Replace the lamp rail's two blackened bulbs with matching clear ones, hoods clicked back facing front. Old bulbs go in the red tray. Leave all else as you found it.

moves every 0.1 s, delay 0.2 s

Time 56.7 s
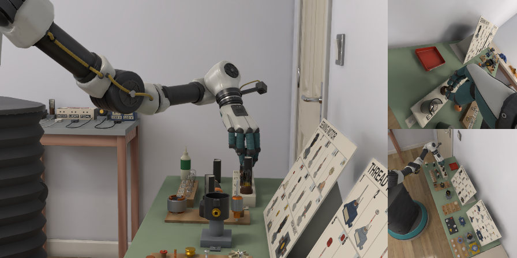C509 R532575586500600500538500407013t516533625i524561626m506561626r490540566l479539559e457531564

R498498500500473500500t500502499i500498499m500498499
R498499500501461500500t501507498i499498499m500497498
R498498500501454500500t501512496i499497498m500494497r500500497l500500498
R498497499500451500500t501513496i499494498m499494497l501500497
R498498499500450499500
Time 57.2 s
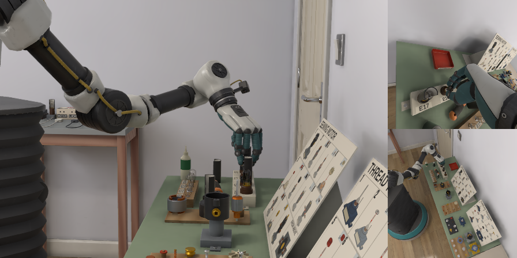C509 R532575586499600501575501434010t515534625i524559626m507560626r490540566l479539559e450541558

R499497499500450499500t500511497r500500497l501501497
R499497499500450499500
R499497499500450500500i498494498r500500497l500500498
R499497499500450500500r500500497l500500498
R500497499500450500500
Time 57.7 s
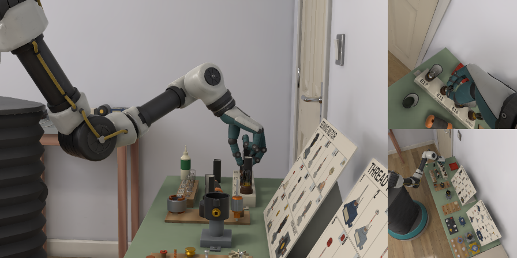C509 R532575586500600500598500521009t516535624i524559626m506559625r490540561l479540555e444553542

R500496499500450500500r500501497l500501498
R500496499501451501500
R500496499501452501500
R500497499500456501500t499511496r499501499l500501499
R500497499500465501500
